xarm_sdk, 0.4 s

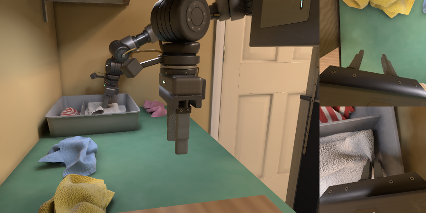R 704 -479 35, 29 -28 -91, 4 -95 31, 8. L 522 288 141, 1 0 -100, 3 -100 0, 51. Base. Camera 617 674 301, -16 -96 -24, -99 16 0
right.set_servo_cartesian([703.9, -478.8, 35.4, 161.3, -15.2, 7.7])
right.set_gripper_position(62)
left.set_servo_cartesian([521.6, 287.7, 141.2, 180.0, -0.3, 1.4])
left.set_gripper_position(393)
base.move(0.0, 0.0, 0.0)

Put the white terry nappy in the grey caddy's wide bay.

right.set_servo_cartesian([703.3, -478.5, 35.1, 161.3, -15.1, 7.7])
right.set_gripper_position(178)
left.set_servo_cartesian([525.7, 287.0, 141.0, 180.1, -0.4, 1.4])
